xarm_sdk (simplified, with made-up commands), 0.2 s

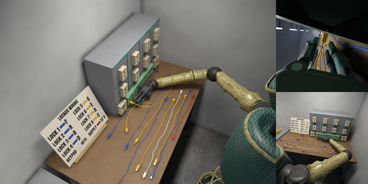R 869 -140 52, 7 100 1, 1 1 -100, 32. Base. Camera 295 818 1265, 36 -61 -71, -86 -51 0
arm.set_servo_cartesian([868.6, -140.4, 52.1, -89.2, -0.4, -4.2])
arm.set_gripper_position(243)
base.move(0.0, 0.0, 0.0)

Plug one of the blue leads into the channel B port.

arm.set_servo_cartesian([862.0, -165.2, 70.0, -91.3, -0.7, -4.2])
